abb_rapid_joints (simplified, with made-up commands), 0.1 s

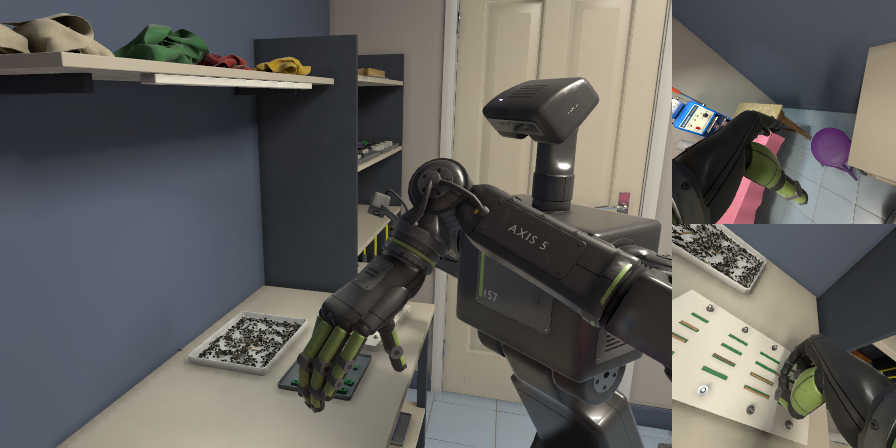R joints -51 8 88 104 62 -66 -14, -57 -643 54, 1 0 -100, 52 -85 1, 0, tips 18 38 106, 19 52 108, 7 44 66, -10 42 59, -21 41 53. L joints 102 40 -73 109 72 -96 66, 487 134 362, 0 0 -100, -100 0 0, 96, tips 15 12 123, 21 -106 124, 4 -106 125, -13 -107 122, -28 -104 102. Torso joints 458. Base. Camera 748 575 662, -46 -85 -24, -88 48 -1
T_ROB_R: MoveAbsJ [-50.8,7.8,88.4,103.9,61.9,-66.1,-14.4], v10, fine, tool0;
T_ROB_R: g_MoveTo 0.0;
T_ROB_R: Set_thumb [17.8,38.1,106.4];
T_ROB_R: Set_index [19.2,52.1,108.1];
T_ROB_R: Set_middle [6.8,44.4,65.5];
T_ROB_R: Set_ring [-9.6,41.5,58.6];
T_ROB_R: Set_little [-21.3,40.8,53.2];
T_ROB_L: MoveAbsJ [101.7,39.8,-73.0,109.4,72.0,-96.4,65.7], v10, fine, tool0;
T_ROB_L: g_MoveTo 96.0;
T_ROB_L: Set_thumb [15.1,12.0,123.1];
T_ROB_L: Set_index [21.1,-105.6,124.2];
T_ROB_L: Set_middle [4.0,-106.2,125.3];
T_ROB_L: Set_ring [-12.5,-106.9,121.5];
T_ROB_L: Set_little [-28.1,-104.4,102.2];
Set_torso [458.0];
Set_base [0.0,0.0,0.0];

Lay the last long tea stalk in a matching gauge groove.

T_ROB_R: MoveAbsJ [-49.2,7.2,92.3,96.8,65.5,-67.0,-26.0], v300, fine, tool0;
T_ROB_R: Set_thumb [18.5,42.1,104.6];
T_ROB_R: Set_index [19.9,48.3,105.5];
T_ROB_R: Set_middle [6.7,44.5,65.5];
T_ROB_R: Set_ring [-9.8,41.0,59.0];
T_ROB_R: Set_little [-20.9,40.7,53.1];
